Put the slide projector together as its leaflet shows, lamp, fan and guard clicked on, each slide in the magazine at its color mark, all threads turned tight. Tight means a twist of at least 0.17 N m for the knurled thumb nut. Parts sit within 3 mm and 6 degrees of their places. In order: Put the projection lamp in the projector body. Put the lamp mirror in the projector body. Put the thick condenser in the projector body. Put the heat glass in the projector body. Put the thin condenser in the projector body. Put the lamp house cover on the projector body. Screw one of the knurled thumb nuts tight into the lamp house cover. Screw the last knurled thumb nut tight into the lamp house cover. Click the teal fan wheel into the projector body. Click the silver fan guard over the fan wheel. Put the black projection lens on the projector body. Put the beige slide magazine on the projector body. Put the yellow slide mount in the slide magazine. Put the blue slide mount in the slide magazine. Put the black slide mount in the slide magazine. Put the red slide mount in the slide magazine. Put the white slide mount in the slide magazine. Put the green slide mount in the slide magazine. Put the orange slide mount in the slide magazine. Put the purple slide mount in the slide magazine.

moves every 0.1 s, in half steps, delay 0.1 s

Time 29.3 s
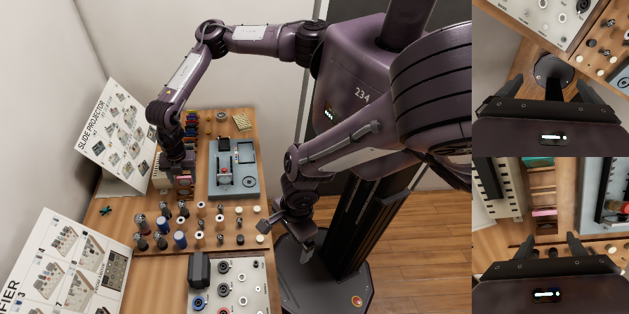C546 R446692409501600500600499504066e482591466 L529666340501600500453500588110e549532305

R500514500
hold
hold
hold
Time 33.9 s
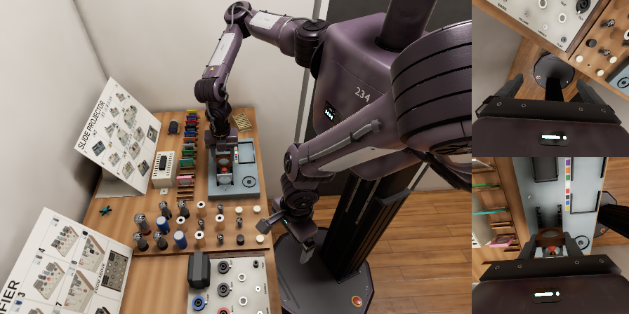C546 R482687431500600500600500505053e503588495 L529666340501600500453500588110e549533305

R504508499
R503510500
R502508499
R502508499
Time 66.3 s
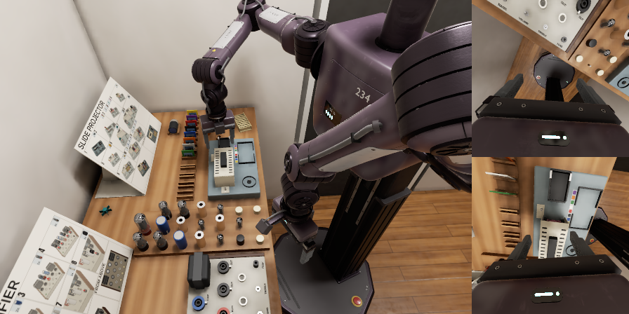C546 R478678447500600500594500534080e518585505 L530666340501600500453500588110e549533305

R475524597501450502500
R477524596501450502500
R478524597501450502500
R478524597500450500500
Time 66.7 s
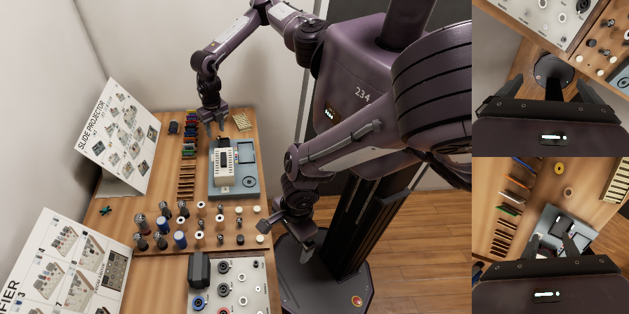C546 R473684468501600500575500566043e526583508 L530666340501600500453500588110e549533305

R477524599500450500500e511502504 Le498500501
R475524597500450503500
R475524597500450503500
R478524597500450500500
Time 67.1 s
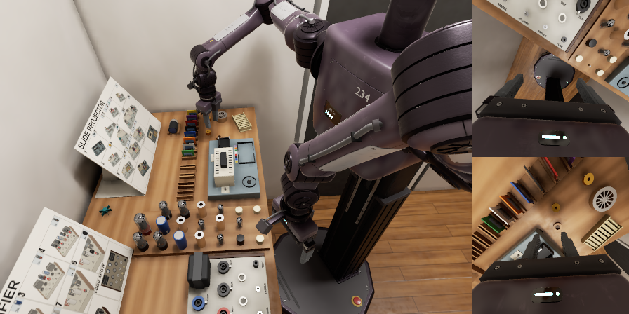C546 R467690491500600499545501589043e528583509 L530666340501600500453500588110e549533305

R477526593501450502500
R479528592501452502500
R481536582501458502500
R484542567501464502500
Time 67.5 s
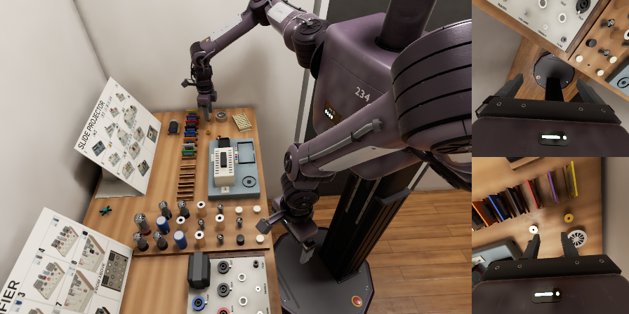C546 R461697512500600499510501600043e521585507 L530666340501600500453500588110e549533305

R491540540500478500500
R498530517500490500500
R503514503
hold
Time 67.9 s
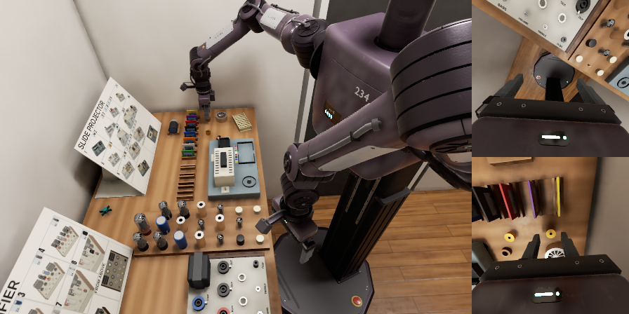C546 R459705519501600499495501600043e516588504 L529666340501600500453500588110e549533305

R504498499
hold
R502500499
R502510499
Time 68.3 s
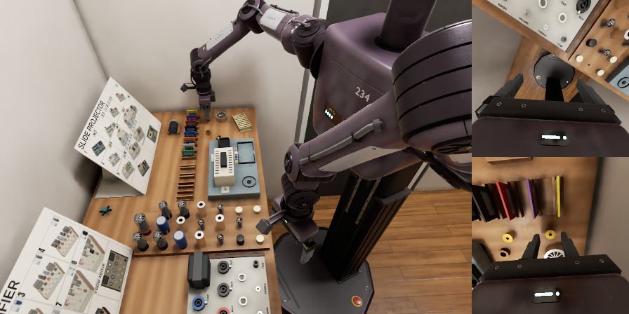C546 R459706519500600499495501600043e516588504 L530666340501600500453500588110e549533305

R504520499
R504522499501500502500
R502520499
R502510499
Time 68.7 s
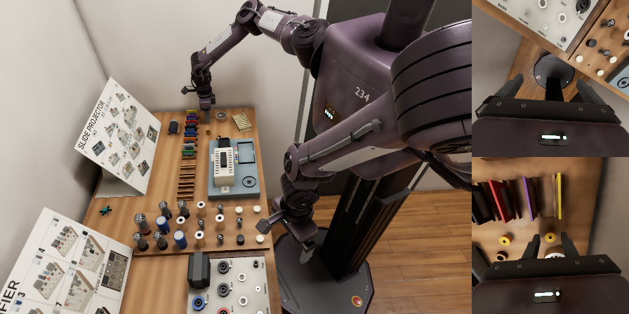C546 R460710520500600500495500600043e514590503 L529666340501600500453500588110e549533305

hold
hold
R504498499500500500468
hold
hold
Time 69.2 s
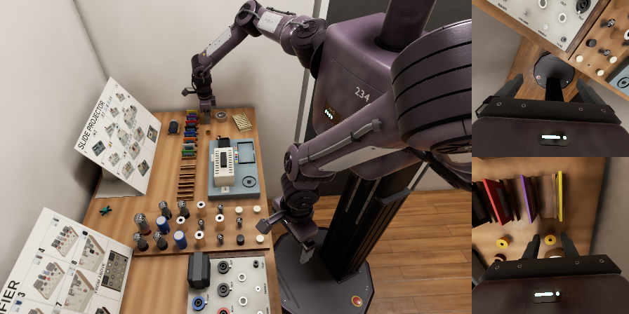C546 R460711519500600500495500600043e514590502 L530666340501600500453500588110e549533305

hold
hold
hold
hold
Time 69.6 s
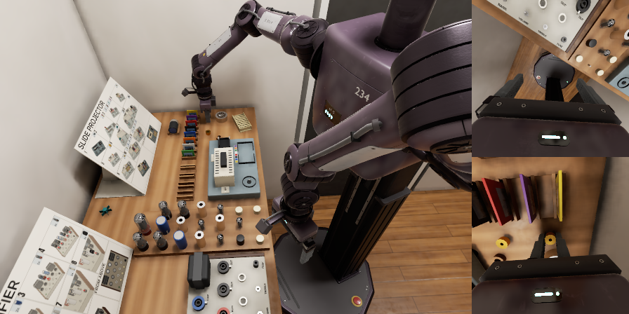C546 R460711519500600500495500600020e514590502 L530666340501600500453500588110e549533305

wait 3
R502484499
R502468496500502500500
R505450483500506500500
R509438467500514500500
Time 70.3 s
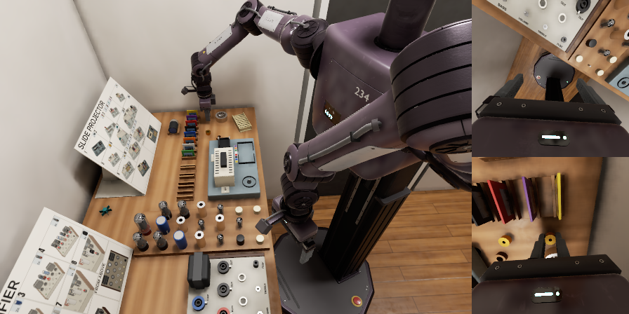C546 R459707519500600500496500600020e517587504 L529666340501600500453500588110e549533305

R513440443500526500500
R517448419500536500500
R517458407500540500500
R517464404500542500500e515500506
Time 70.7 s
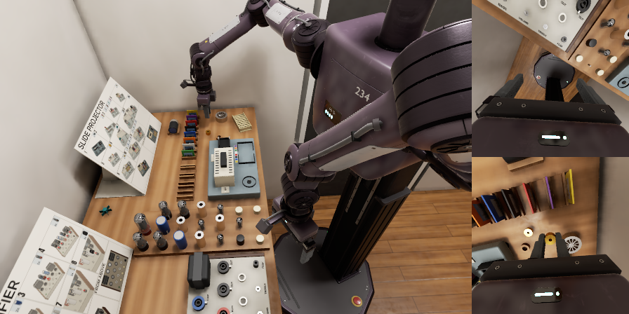C546 R463694502500600500522500598020e525583508 L530666340501600500453500588110e549533305

R519466405499542498500e507504505
R519466405499542498500e500502503
R520466404500544500500e492502499
R520468404500544500500e485504494
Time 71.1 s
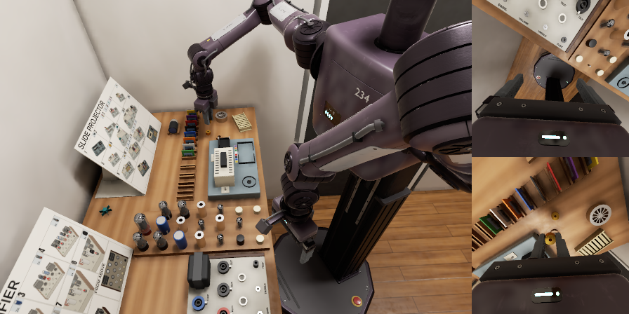C546 R466687484500600500549500587020e526583508 L530666340501600500453500588110e549533305

R520468404500542500500e477506490
R520468404500542500500e470508488
R519474405499542498500
R518488414499540498500
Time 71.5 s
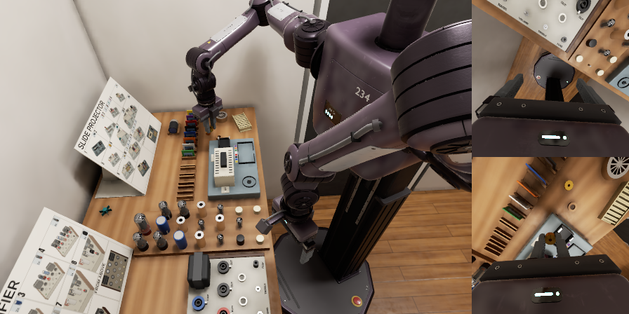C546 R470681462500600500574500567020e521585506 L530667340501600500453500588110e549533305

R514510437500530500500
R510532461500518500500
R506554482
R503564495498502501500
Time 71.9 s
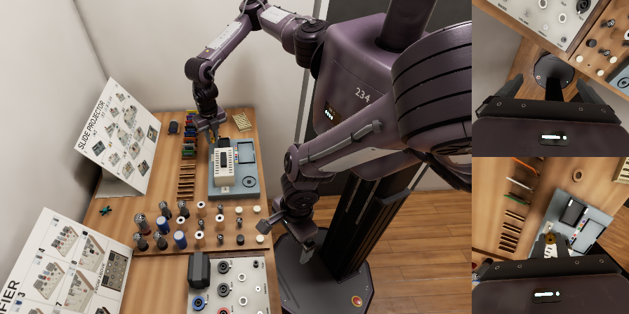C546 R472687450501600500586499552020e513587502 L530666340501600500453500588110e549533305

R503554500
R503534497
R503516497
hold
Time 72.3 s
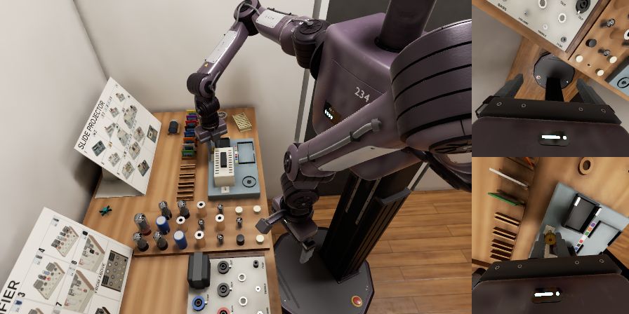C546 R472696450500600500586500551020e511589501 L529666340501600500453500588110e549533305

R503498500
hold
hold
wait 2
R502498499
